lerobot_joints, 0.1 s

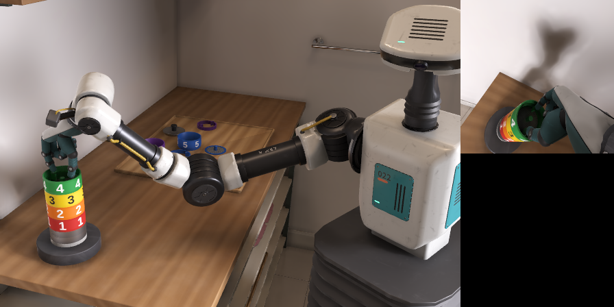R joints 68 34 72 -9 -108 39, 545 -577 1014, 0 0 -100, 34 -94 0, 24, tips 15 20 125, 15 74 125, 7 43 74, -10 40 66, -21 39 59. Torso joints 227. Base. Camera 960 431 1543, -62 -67 -42, -74 67 4
{"j1.pos": 68.0, "j2.pos": 34.2, "j3.pos": 72.4, "j4.pos": -8.7, "j5.pos": -108.4, "j6.pos": 39.3, "grip.pos": 25, "thumb_x.pos": 15.3, "thumb_y.pos": 19.8, "thumb_z.pos": 124.5, "index_x.pos": 15.5, "index_y.pos": 73.8, "index_z.pos": 125.2, "middle_x.pos": 6.6, "middle_y.pos": 43.4, "middle_z.pos": 74.4, "ring_x.pos": -9.7, "ring_y.pos": 40.0, "ring_z.pos": 65.8, "little_x.pos": -21.5, "little_y.pos": 39.3, "little_z.pos": 59.0, "t1.pos": 226.6, "forward.pos": 0.0, "left.pos": 0.0, "turn_left.pos": 0.0}

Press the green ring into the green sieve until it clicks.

{"j1.pos": 68.2, "j2.pos": 34.1, "j3.pos": 72.1, "j4.pos": -8.7, "j5.pos": -108.3, "j6.pos": 39.1, "grip.pos": 24, "thumb_x.pos": 15.4, "thumb_y.pos": 19.8, "thumb_z.pos": 124.6, "index_x.pos": 15.5, "index_y.pos": 73.8, "index_z.pos": 125.1, "middle_x.pos": 6.6, "middle_y.pos": 43.4, "middle_z.pos": 74.5, "ring_x.pos": -9.8, "ring_y.pos": 40.0, "ring_z.pos": 65.1, "little_x.pos": -21.6, "little_y.pos": 39.5, "little_z.pos": 58.6, "t1.pos": 226.6, "forward.pos": 0.0, "left.pos": 0.0, "turn_left.pos": 0.0}
